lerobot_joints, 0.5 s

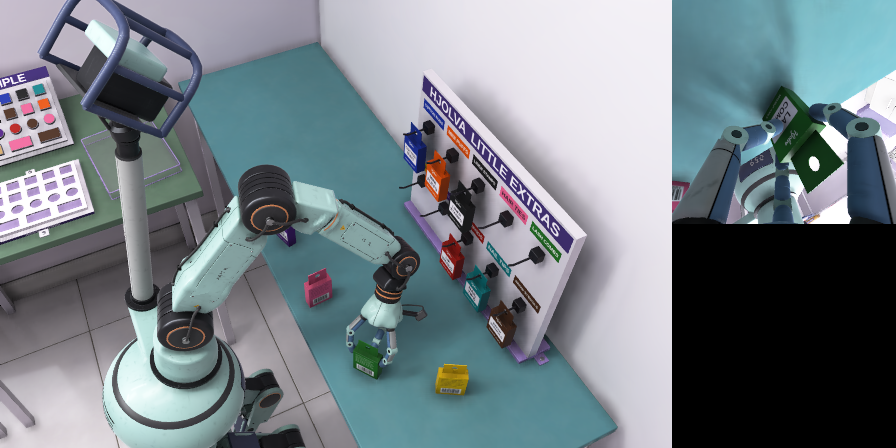R joints 15 18 109 -20 62 143, 328 -180 885, -37 -26 -89, -73 -52 45, 47, tips 0 -10 147, 38 19 147, -38 19 148. Torso joints 185. Base. Camera -35 -839 2231, 26 59 -76, 91 -42 -2
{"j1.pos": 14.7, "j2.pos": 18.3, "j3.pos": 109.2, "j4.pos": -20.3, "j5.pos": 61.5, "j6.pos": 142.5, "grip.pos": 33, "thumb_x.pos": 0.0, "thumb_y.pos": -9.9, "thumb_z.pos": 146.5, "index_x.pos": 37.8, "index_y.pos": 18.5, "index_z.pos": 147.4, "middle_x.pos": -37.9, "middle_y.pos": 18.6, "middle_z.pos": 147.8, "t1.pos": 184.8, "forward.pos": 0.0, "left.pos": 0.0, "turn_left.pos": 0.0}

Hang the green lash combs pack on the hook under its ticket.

{"j1.pos": 12.8, "j2.pos": 13.0, "j3.pos": 110.0, "j4.pos": -25.7, "j5.pos": 60.6, "j6.pos": 129.0, "grip.pos": 22, "thumb_x.pos": 0.0, "thumb_y.pos": -9.9, "thumb_z.pos": 146.5, "index_x.pos": 21.7, "index_y.pos": 13.8, "index_z.pos": 144.4, "middle_x.pos": -22.7, "middle_y.pos": 14.4, "middle_z.pos": 145.3, "t1.pos": 184.8, "forward.pos": 0.0, "left.pos": 0.0, "turn_left.pos": 0.0}
